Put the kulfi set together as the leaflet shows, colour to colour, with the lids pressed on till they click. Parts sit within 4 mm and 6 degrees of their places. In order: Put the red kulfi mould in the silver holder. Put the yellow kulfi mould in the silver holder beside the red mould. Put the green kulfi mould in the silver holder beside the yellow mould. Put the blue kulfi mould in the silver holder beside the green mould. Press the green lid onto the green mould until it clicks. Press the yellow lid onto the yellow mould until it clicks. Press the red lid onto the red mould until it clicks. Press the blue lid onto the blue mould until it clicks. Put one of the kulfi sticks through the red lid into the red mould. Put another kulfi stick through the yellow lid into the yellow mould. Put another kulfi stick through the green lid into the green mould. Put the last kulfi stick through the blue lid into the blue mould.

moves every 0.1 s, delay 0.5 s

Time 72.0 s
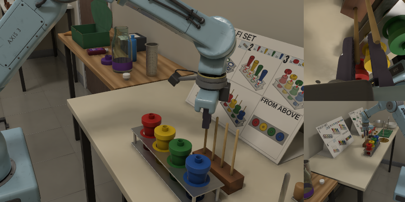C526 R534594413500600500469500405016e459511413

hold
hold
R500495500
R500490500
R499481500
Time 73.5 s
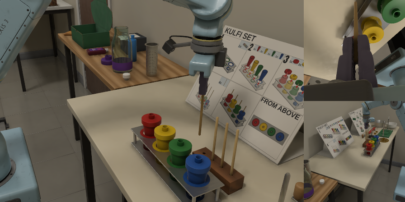C526 R529572416501600500469500405005e449503414

R481507510
R492507505
R497502502
hold
hold
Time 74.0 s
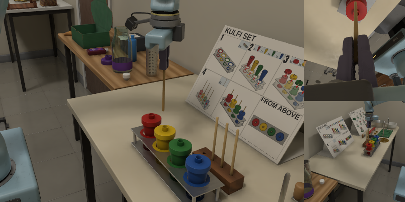C526 R504563429501600500469500405005e425491416

R501504500
R501508500
R501511500
R500514500
R500521500
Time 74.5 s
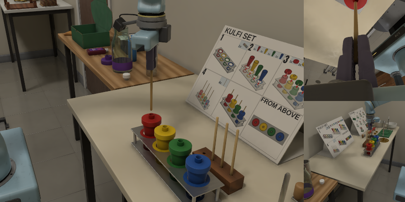C526 R500565431500600500469500405005e423491416

R500527500
R500533500
R500538500
R500534500
R500526500
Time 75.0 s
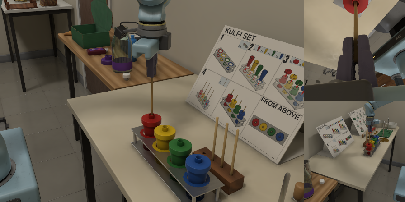C526 R500571431500600500469500405005e425491417

R500516500
R500509500e505501497
R499504500
R500501499
hold
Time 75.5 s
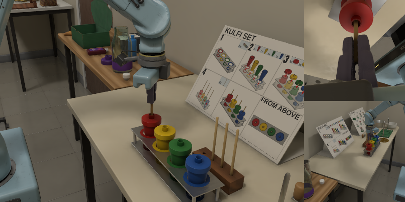C526 R500589431500600500469500405005e432494419

hold
R500500500500499500508
hold
hold
hold
hold
